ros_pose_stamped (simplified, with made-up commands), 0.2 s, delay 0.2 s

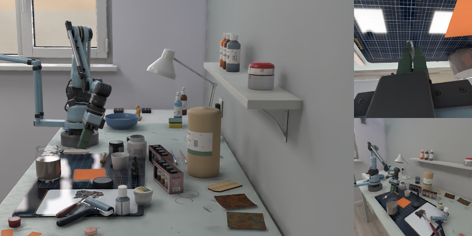R 285 90 854, 14 -34 -93, 93 37 0, 8. Camera 1924 546 1315, -98 -7 -21, -7 100 1
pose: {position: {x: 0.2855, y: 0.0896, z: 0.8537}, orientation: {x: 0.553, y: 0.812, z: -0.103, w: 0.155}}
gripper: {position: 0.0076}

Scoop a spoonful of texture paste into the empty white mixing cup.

pose: {position: {x: 0.2553, y: 0.1526, z: 0.9191}, orientation: {x: 0.649, y: 0.760, z: -0.018, w: 0.021}}
gripper: {position: 0.0001}
